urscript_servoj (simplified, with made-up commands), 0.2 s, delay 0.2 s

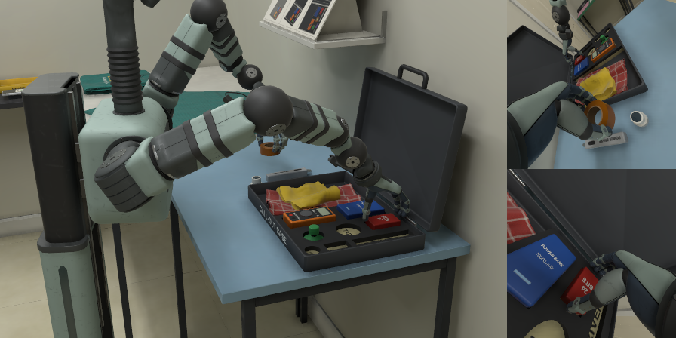R joints 120 8 45 82 32 -2 -24, 621 -25 854, 1 6 -100, 96 27 2, 75, tips 13 -5 104, 17 83 105, 3 83 106, -11 84 102. L joints 150 2 -53 124 -69 -25 -63, 383 290 920, -4 -3 -100, -63 78 0, 49, tips 12 -5 105, 18 -65 105, 4 -68 106, -11 -63 102. Torso joints 613. Base. Camera 257 -1296 1484, 5 93 -37, 100 -6 -2
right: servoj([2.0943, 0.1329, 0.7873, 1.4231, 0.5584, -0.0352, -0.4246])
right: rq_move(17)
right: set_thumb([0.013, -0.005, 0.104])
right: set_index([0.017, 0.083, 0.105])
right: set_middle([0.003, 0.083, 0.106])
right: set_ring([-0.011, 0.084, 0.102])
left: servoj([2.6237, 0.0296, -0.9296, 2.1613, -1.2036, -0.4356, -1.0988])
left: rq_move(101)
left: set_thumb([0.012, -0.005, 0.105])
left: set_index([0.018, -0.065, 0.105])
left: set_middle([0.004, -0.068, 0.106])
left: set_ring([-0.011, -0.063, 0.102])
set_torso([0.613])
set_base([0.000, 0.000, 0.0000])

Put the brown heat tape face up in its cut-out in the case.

right: servoj([2.1509, 0.1373, 0.7998, 1.4201, 0.5837, -0.0908, -0.4207])
right: set_thumb([0.012, -0.005, 0.104])
left: rq_move(149)
left: set_thumb([0.012, -0.023, 0.104])
left: set_index([0.017, -0.056, 0.104])
left: set_middle([0.004, -0.062, 0.105])
left: set_ring([-0.011, -0.060, 0.102])
set_base([0.000, 0.000, 0.0002])
